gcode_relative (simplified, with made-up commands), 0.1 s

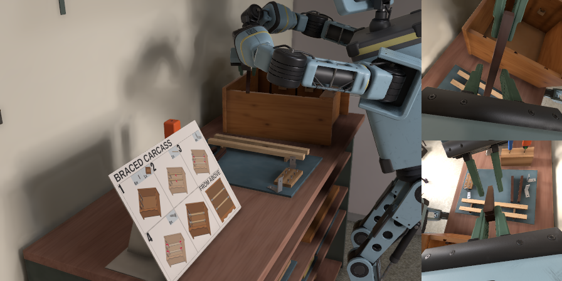R 539 -9 335, -14 69 -71, 98 19 -1, 13. L 528 59 308, 14 -68 -72, -98 -20 -1, 34. Base. Camera 44 1826 750, 32 -88 -36, -94 -33 -2

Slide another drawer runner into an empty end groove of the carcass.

T1 G91 G1 X0.5 Y-10.7 Z0.6 A-1.9 B2.9 C-3.6 S0.1
T2 G91 G1 X4.3 Y13.9 Z-10.8 A3.2 B0.1 C-0.7 S34.2
